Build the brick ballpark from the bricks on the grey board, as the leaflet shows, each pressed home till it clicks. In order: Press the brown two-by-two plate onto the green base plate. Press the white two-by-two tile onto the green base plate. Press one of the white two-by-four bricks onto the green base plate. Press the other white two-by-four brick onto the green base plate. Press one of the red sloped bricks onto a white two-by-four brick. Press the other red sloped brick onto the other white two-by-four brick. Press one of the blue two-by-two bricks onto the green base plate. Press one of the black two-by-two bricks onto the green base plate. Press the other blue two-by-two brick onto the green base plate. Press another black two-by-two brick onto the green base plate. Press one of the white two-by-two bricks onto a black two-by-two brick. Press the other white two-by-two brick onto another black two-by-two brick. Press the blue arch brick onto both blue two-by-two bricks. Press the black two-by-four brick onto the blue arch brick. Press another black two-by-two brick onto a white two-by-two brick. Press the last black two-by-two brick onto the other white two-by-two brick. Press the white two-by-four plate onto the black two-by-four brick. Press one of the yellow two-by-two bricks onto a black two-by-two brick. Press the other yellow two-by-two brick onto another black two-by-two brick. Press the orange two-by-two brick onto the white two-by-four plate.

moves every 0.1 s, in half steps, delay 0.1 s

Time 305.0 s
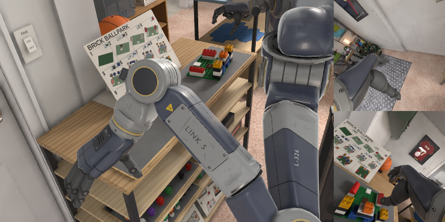C537 R543632566458588522425452546071t515504625i524589626m506590625r490540566l478539560e575650491 L455613349500600500595500530096t515512623i521394624m504394625r487393622l472396602e525604307

hold
hold
hold
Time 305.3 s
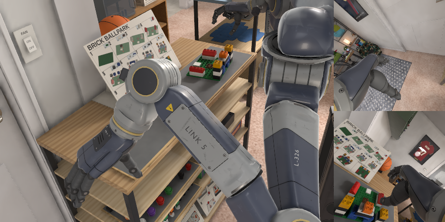C537 R543632566458588522425452546071t515504625i524589626m506590625r490540566l478539560e575650491 L455613349499600500595500530096t515512623i521394624m504394625r487393622l472396602e525604307

done
